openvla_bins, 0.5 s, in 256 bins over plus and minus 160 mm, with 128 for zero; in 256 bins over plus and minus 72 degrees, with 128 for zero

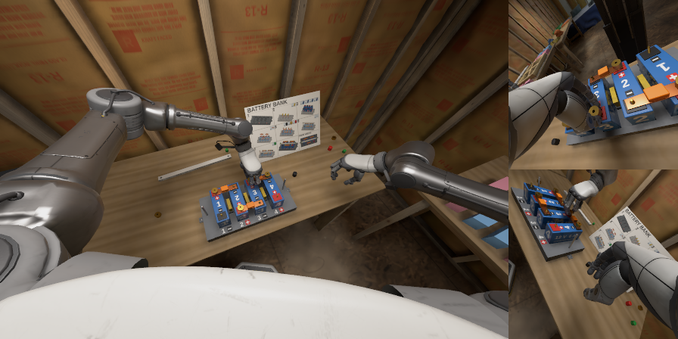R 340 37 664, 0 56 83, -78 -52 35, 29, tips 15 28 134, 26 73 135, 7 73 135, -11 44 71. L -19 43 746, 0 57 82, -57 -68 47, 16, tips 16 -35 134, 25 -66 135, 6 -67 134, -11 -44 66. Base. Head 5 55. Camera 761, 0 -57 -82

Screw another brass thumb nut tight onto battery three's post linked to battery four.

128 128 128 128 128 128 70 128 128 128 128 128 128 128 128 128 128 128 128 128 128 128 128 162 176 1 129 120 123 127 131 125 128 132 126 128 127 124 128 128 128 128 128
